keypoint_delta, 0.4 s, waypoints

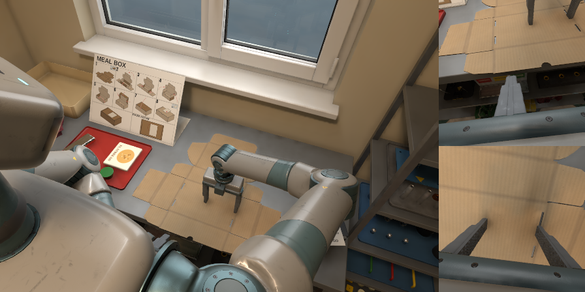R 56 953 590, 0 100 1, 94 0 -34, 104. L -132 967 456, 25 67 70, 94 0 -33, 0. Base. Camera 968, 4 73 68, 100 -5 0

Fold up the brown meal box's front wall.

R499511499495499501504499498 L509486517500501499500501499 B500500500
